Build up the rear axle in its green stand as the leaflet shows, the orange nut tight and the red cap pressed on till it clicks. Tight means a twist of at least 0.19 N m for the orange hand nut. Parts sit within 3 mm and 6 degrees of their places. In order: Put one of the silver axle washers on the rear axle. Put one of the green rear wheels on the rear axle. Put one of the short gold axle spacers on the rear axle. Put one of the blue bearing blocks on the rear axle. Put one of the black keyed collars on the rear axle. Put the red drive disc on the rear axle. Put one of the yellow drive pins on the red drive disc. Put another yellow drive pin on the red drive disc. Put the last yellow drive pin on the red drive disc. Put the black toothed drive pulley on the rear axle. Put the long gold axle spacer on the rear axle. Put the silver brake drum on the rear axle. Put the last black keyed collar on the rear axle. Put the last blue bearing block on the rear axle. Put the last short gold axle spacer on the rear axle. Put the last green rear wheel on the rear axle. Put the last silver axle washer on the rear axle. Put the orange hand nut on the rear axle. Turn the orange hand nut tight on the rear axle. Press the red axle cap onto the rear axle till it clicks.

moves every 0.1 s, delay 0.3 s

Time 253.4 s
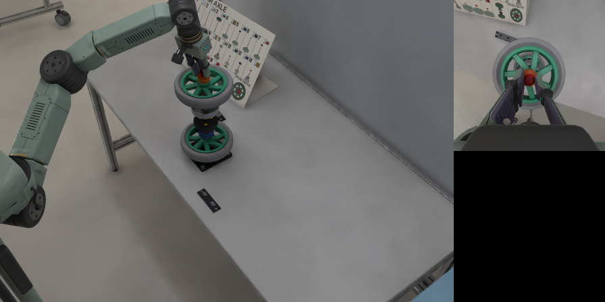C548 R484741544515597520581500442020e394718513

hold
hold
R500499500
R500500500500500500525
hold
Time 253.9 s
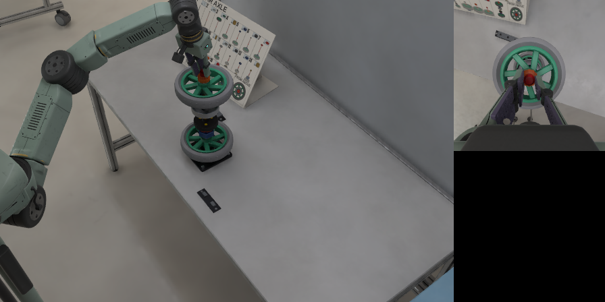C548 R484741544514597520581500442020e395718513

hold
hold
hold
hold
R500499499
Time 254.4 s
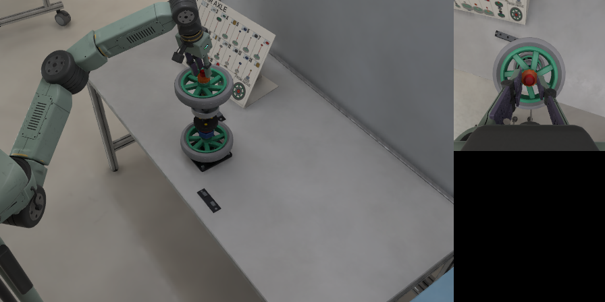C548 R484741544514597519581500442037e395718513

R499490498
R495482496
R486484487
R477490478
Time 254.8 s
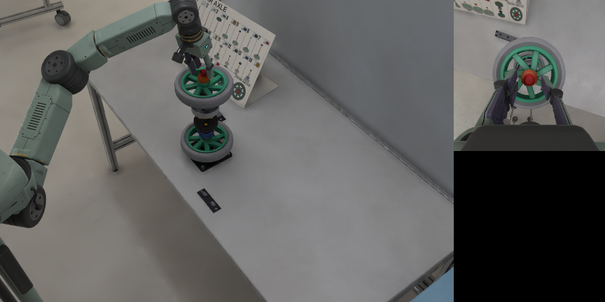C548 R484740544514597519581500442045e395718512

R470495473
R468497471
R469498470e468500505
R471499472
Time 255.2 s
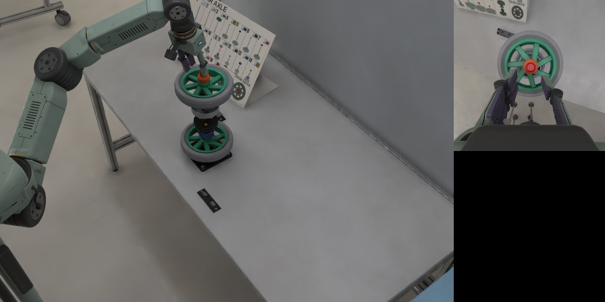C548 R478735539514597520581500442045e390715512

R476499477
R482500484
R491500491
R497500497
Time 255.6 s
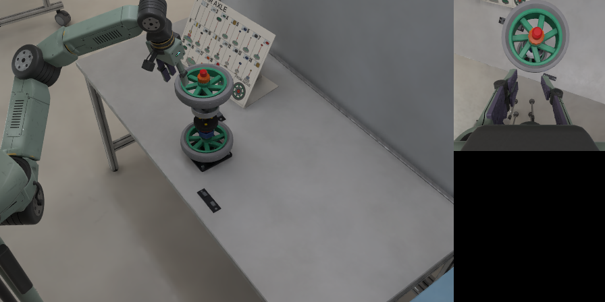C548 R464733525515597521581500442045e373714514

hold
hold
hold
hold
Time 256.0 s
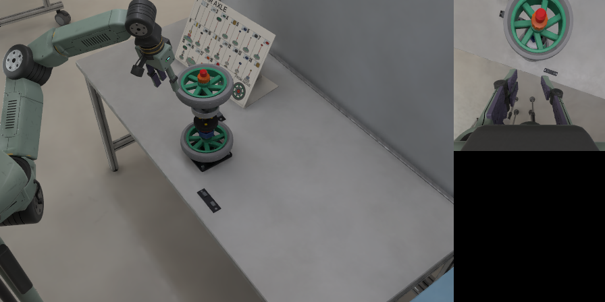C548 R461733522514597520581500442045e371714514

hold
hold
hold
hold
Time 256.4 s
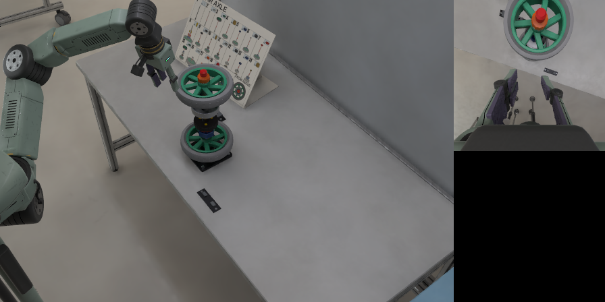C548 R461733522514597520581500442045e371714514

hold
hold
hold
hold
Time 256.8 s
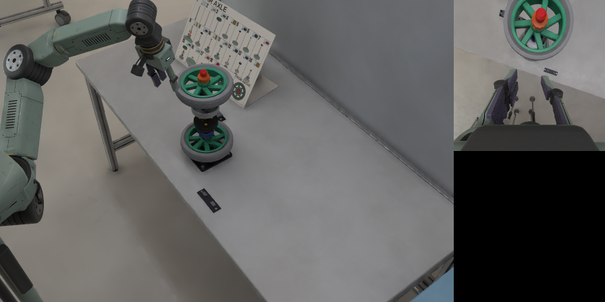C548 R461733522514597519581500442045e371714514

done
